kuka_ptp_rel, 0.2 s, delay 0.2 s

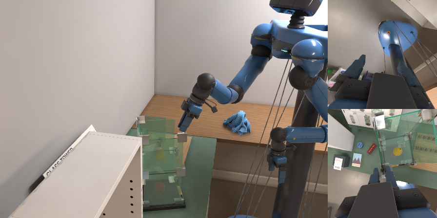R joints -46 61 61 -17 -104 38, 606 235 432, 41 1 -91, 3 -100 0, 22. L joints 1 -50 143 0 -100 -1, 118 217 137, -12 0 -99, 0 -100 0, 94. Torso joints 806. Base. Camera 860 1452 1060, -13 -91 -40, -99 13 2

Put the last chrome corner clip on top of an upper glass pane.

R: PTP_REL {A1 4.03, A2 -0.08, A3 1.71, A4 0.80, A5 -0.70, A6 -5.15}
L: PTP_REL {A1 0.07, A2 -0.08, A3 0.02, A4 0.00, A5 0.08, A6 -0.07}
